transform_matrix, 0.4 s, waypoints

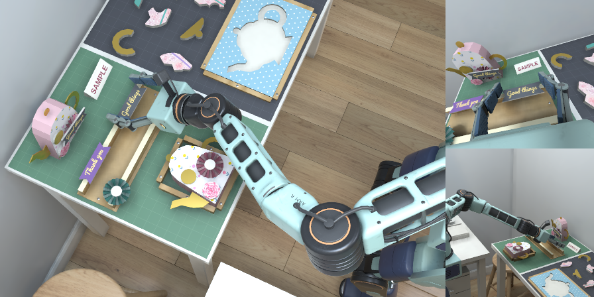R 777 15 63, 83 -11 -54, -13 -99 0, 95. Camera 404 454 1251, 10 -31 -94, -95 -31 0
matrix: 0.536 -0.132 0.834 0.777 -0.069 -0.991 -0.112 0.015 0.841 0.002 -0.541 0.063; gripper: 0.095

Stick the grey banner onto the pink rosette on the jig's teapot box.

matrix: 0.525 -0.239 0.817 0.643 -0.129 -0.971 -0.201 0.066 0.841 0.000 -0.540 0.100; gripper: 0.092
